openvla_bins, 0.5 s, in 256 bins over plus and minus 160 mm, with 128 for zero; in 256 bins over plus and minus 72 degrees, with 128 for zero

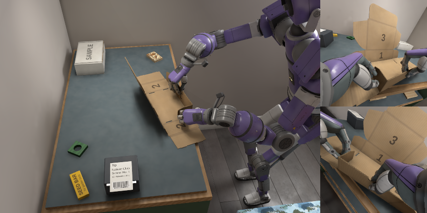R 91 -71 1333, 10 73 68, -90 36 -25, 0, tips 16 38 124, 21 50 125, 3 49 123, -12 49 120. L 120 29 1229, -12 -2 99, 99 -11 12, 15, tips 15 -32 124, 21 -60 125, 4 -62 125, -12 -63 122. Base. Camera 1796, 0 -72 -69

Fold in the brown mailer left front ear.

128 128 128 128 128 128 0 128 128 128 128 128 128 128 128 128 128 128 128 113 97 158 127 143 142 42 128 128 128 128 128 128 128 128 128 128 128 128 128 128 128
